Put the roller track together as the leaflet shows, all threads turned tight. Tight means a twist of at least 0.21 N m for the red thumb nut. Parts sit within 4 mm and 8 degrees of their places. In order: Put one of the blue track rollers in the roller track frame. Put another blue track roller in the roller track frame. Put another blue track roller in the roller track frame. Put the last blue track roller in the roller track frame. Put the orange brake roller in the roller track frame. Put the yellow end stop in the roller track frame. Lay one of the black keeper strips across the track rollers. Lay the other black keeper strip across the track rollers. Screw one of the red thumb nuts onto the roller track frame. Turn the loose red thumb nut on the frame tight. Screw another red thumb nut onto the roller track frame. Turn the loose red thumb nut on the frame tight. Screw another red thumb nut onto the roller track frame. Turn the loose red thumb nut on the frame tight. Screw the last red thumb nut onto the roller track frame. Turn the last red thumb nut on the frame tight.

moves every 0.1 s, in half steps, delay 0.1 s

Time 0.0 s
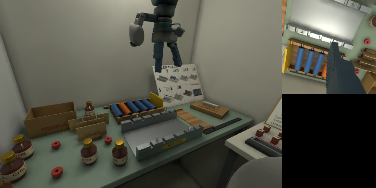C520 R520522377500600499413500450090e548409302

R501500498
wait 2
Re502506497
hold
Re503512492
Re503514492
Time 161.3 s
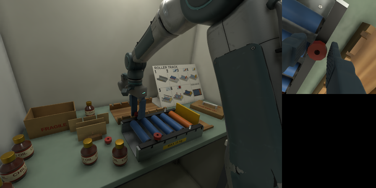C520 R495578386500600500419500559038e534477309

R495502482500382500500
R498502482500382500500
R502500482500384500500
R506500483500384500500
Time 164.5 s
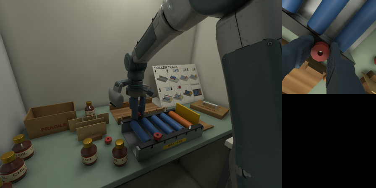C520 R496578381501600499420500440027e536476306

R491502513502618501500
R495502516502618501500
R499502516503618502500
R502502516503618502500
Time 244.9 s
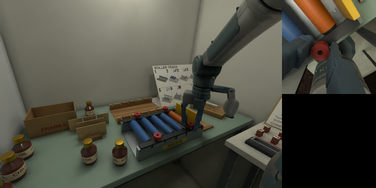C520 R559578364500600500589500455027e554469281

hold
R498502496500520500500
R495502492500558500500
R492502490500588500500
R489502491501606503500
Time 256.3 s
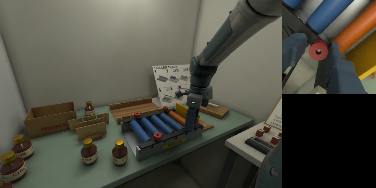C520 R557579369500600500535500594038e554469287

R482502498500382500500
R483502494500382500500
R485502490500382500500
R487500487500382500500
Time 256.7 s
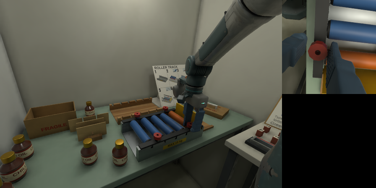C520 R553579369500600500449500586038e553469286

R491500485500382500500
R492502483500382500500
R496502481500384500500
R500500481500384500500
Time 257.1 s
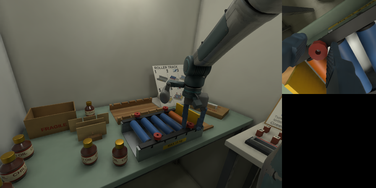C520 R551579366500600500401500513038e553469283

R505500482498382499500
R508502484499382497500
R510502488500396500500
R510502495500422500500
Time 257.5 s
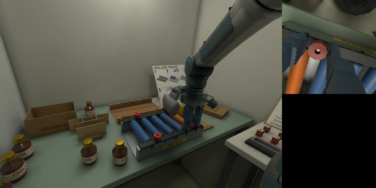C520 R552579362500600500427500432038e553469280

R508502498498452499480
hold
R503500499500496500500
hold
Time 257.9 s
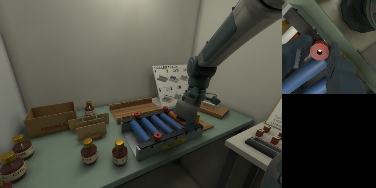C520 R554579362500600500450500413028e553469280

hold
hold
R497500498500518500500
R494500501500548500500
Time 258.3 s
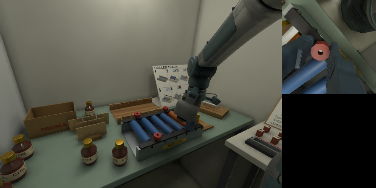C520 R554579363500600500449500414027e553469280

R492502505500580500500
R491502506502604501500
R492502509502614501500
R495502511502616501500
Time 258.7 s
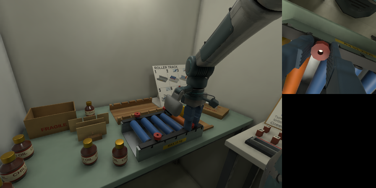C520 R552579364500600500408500461027e553469282

R498502511502618501500
R500502512502618501500
R505502510502618501500
R506502509502620501500
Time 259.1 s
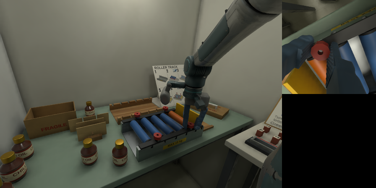C520 R553579367500600499412501547027e553469285

R509502508502618501500
R511502505502618501500
R511502502502608501500
R509502501502590501500
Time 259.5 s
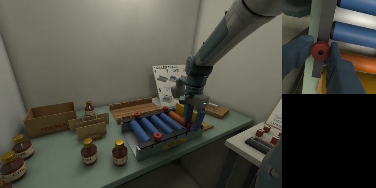C520 R555579369500600499482501598027e554469287

R508502498503578499500
R507502497503572499500
R507502497502566501500
R507502497502560501500
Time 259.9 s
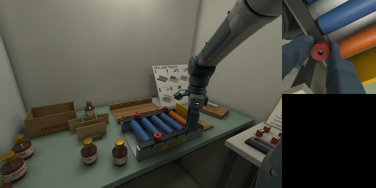C520 R557579369500600500538500593027e554469286

R505502496500544500500
hold
R500502496501506498500
hold
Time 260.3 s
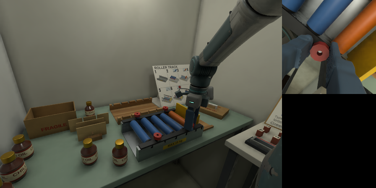C520 R557579368500600500559500581029e554469286

hold
R503500495500524500500
R504500493500546500500
R505502492500554500500
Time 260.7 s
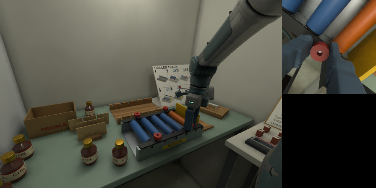C520 R558579368500600500568500573030e554469286

R504502491500550500500
R503502492500532500500
hold
hold
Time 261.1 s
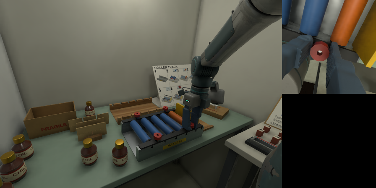C520 R559579367500600500587500550028e554469285

hold
R503500499500500500510
hold
hold
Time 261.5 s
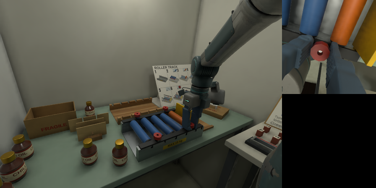C520 R559579367500600500587500550034e554469285

hold
R501502498
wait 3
R500470500500494500500
R501438503498482496540
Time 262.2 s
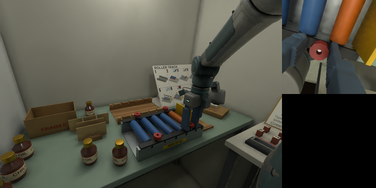C520 R559579367500600499586500550038e554469284

R503424507493456493540
R502428511489428488540
R505438515488412485540
R505450518489404481526
